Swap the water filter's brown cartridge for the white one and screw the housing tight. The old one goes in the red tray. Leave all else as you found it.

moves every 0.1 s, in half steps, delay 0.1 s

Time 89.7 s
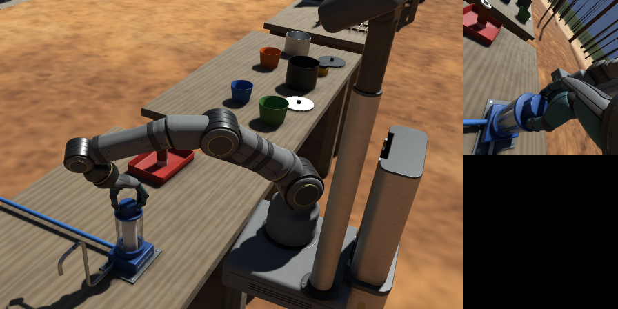C533 R448704494500600500588500548041t511512604i517567605m503565605e503641485

Ri500509500m500509500
Rt502494500i500507500m501506500
Rt501498500i500501500
R502500502500490500500t501500500i500498500
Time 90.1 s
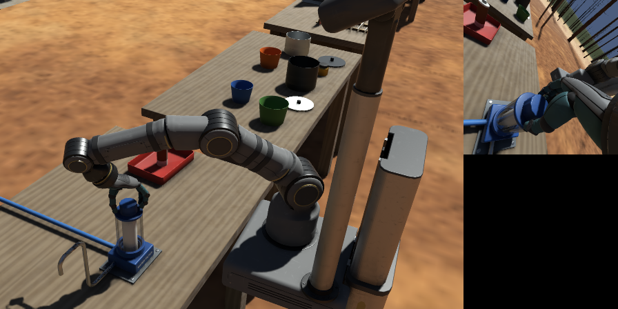C533 R448704494500600500588500548056t512505604i517575606m503573606e503641485

R500500502500470500500
R500500502500440500500
R500500502498406500500
R502498502500380500500
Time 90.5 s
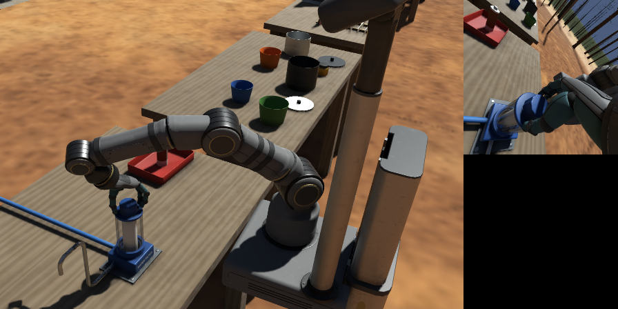C533 R448704494500600500581500559055t513505604i517573606m503573605e504640483

R502498502500364500500
R502498502500360500500
R502498502500358500500
R502498500500358500500
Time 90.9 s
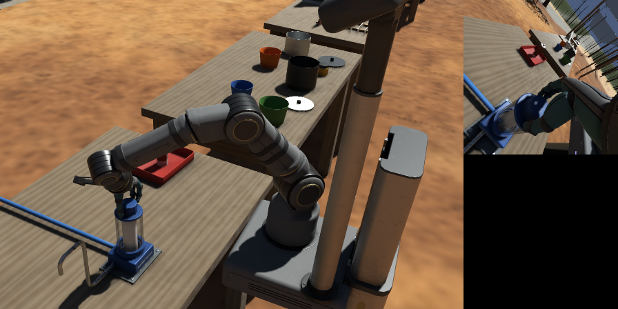C533 R448704494500600500523500597055t513505604i517573606m504573605e516628483

R502498500500358500500
R502500500500358500500
R502500500500358500500
R502500498498368500500
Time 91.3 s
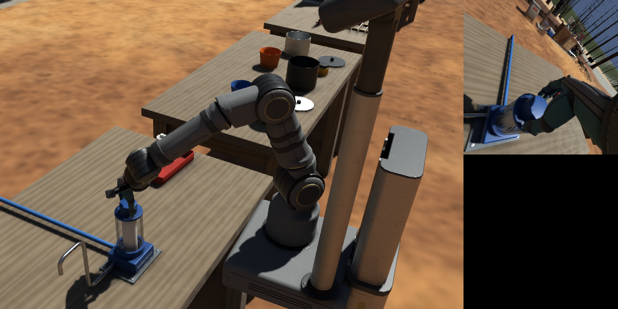C533 R448704494500600500446500584055t513505604i517573606m504573605e532619489

R502500500498392500500
R500498500500414502500
R498498502500428502500
R498498502500434502500
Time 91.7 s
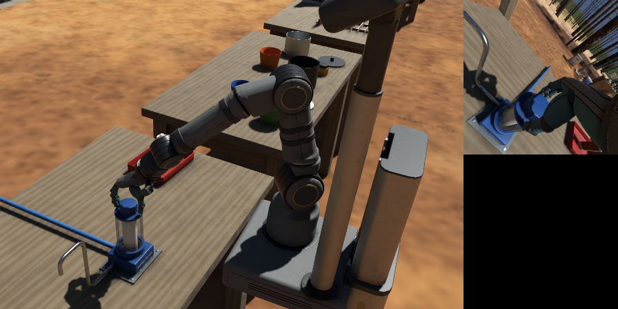C533 R449705494501600500406501533055t513505604i517573606m504573605e540616494

R498498504500436502500
R498498504500436502500
R498498502500436502500e488504527
R496498502500436502500
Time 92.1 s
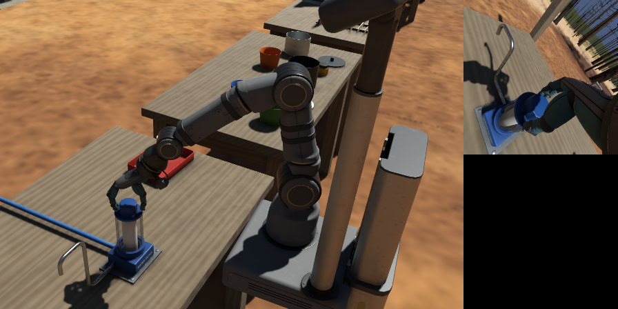C533 R449704494501600500400501497055t513505604i517573606m504573605e541616497

R496498502498422502500
R498496500498398500500
R498496500498376502500
R498496502498362502500
